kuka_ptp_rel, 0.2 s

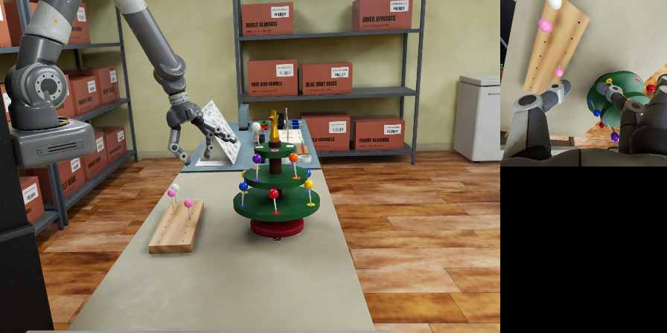R joints -8 21 -16 134 -17 19 16, 476 -91 225, 14 -17 -97, 95 -26 18, 46, tips 0 -36 176, 30 125 157, 0 34 178, -30 125 157. Torso joints 859. Base. Camera -308 -1205 580, 65 71 -28, 73 -68 -4

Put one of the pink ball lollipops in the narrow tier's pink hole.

PTP_REL {A1 -10.05, A2 3.51, A3 -5.25, A4 0.76, A5 1.79, A6 -1.05, A7 14.02}
GRIP(46.5)
